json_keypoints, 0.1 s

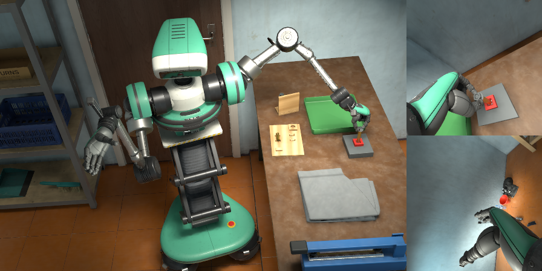R 514 -365 565, 96 23 17, 28 -88 -39, 96, tips 15 -12 123, 21 106 124, 4 106 125, -13 107 122, -28 104 102. L 261 732 130, 2 1 -100, -6 -100 -1, 7, tips 22 -32 124, 15 -64 126, 7 -45 63, -10 -42 56, -22 -42 51. Base. Camera 1652 -223 1574, -74 13 -67, 25 96 -10
{"right": {"points": [399.5, -392.9, 544.2, 498.0, -314.3, 587.5, 530.7, -415.9, 542.1], "thumb": [14.9, -12.1, 123.0], "index": [21.1, 105.7, 124.2], "middle": [3.9, 106.3, 125.3], "ring": [-12.5, 106.7, 121.6], "little": [-28.1, 104.4, 102.2]}, "left": {"points": [258.5, 730.6, 250.1, 260.0, 718.5, 129.9, 261.5, 745.5, 130.3], "thumb": [21.8, -32.5, 123.8], "index": [15.1, -64.1, 125.6], "middle": [6.9, -44.9, 63.1], "ring": [-9.7, -42.5, 55.8], "little": [-22.0, -42.1, 51.0]}, "base": [0.0, 0.0, 0.000]}

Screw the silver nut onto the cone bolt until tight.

{"right": {"points": [399.7, -392.6, 544.2, 498.2, -314.0, 587.5, 531.0, -415.6, 542.1], "thumb": [14.9, -12.0, 123.1]}, "left": {"points": [259.0, 731.0, 249.4, 260.5, 716.2, 129.2, 262.2, 748.4, 129.6], "thumb": [19.9, -26.5, 123.8], "index": [15.1, -68.1, 125.7], "middle": [6.9, -44.9, 64.1], "ring": [-9.9, -42.0, 56.3], "little": [-22.1, -42.1, 52.0]}, "base": [0.0, -0.1, 0.000]}
